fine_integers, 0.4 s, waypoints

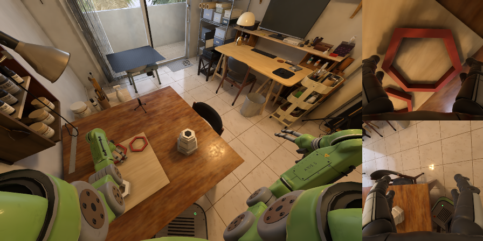R 399 -518 327, 44 -15 -88, -81 -48 -33, 126, tips 18 -74 147, 18 74 147, -18 74 147, -18 -74 147. L 456 498 19, 2 -1 -100, 45 89 0, 126, tips 19 91 135, 18 -91 136, -18 -91 135, -18 90 136. Base. Camera 109 3 861, 63 2 -78, 4 -100 0
39882,-51822,32713,-25163,15410,-7174,12610,1842,-7385,14667,1842,7368,14672,-1842,7367,14672,-1842,-7366,14673,45635,49839,1854,7285,30374,-77,12610,1859,9113,13517,1842,-9050,13579,-1842,-9143,13534,-1842,9034,13586,0,0,0

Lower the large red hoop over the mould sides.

39881,-51805,32723,-25164,15410,-7173,12610,1842,-7381,14669,1842,7362,14674,-1842,7362,14675,-1842,-7362,14675,45630,49841,1850,7286,30376,-77,7767,1872,4959,14995,1842,-2989,15020,-1842,-3165,15060,-1842,2970,15032,16,11,-4
